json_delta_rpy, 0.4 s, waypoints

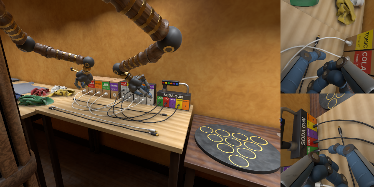R 671 -283 131, 37 -65 -66, -27 61 -75, 0, tips 0 24 144, 17 0 179, 0 -24 103, -18 -1 178. L 656 343 133, 23 60 -77, 28 72 64, 0, tips 0 -21 147, 18 0 179, 0 25 105, -18 0 179. Base. Camera -224 -607 429, 87 39 -29, 41 -91 1

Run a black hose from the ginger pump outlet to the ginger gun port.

{"right": {"position": {"x": -8.3, "y": -33.8, "z": -39.8}, "rotation": {"roll": -4.9, "pitch": 0.5, "yaw": -18.1}, "thumb": {"thumb_x": 0.0, "thumb_y": 9.2, "thumb_z": -14.0}, "index": {"index_x": -0.1, "index_y": 0.1, "index_z": 0.0}, "middle": {"middle_x": 0.0, "middle_y": -1.7, "middle_z": 7.9}, "ring": {"ring_x": 0.1, "ring_y": 0.0, "ring_z": 0.0}}, "left": {"position": {"x": -9.4, "y": 13.6, "z": -39.9}, "rotation": {"roll": 6.6, "pitch": -2.9, "yaw": 17.3}, "thumb": {"thumb_x": 0.0, "thumb_y": -6.7, "thumb_z": -8.3}, "index": {"index_x": 0.0, "index_y": -0.1, "index_z": 0.0}, "middle": {"middle_x": 0.0, "middle_y": 1.2, "middle_z": 8.0}, "ring": {"ring_x": 0.1, "ring_y": 0.1, "ring_z": 0.0}}}
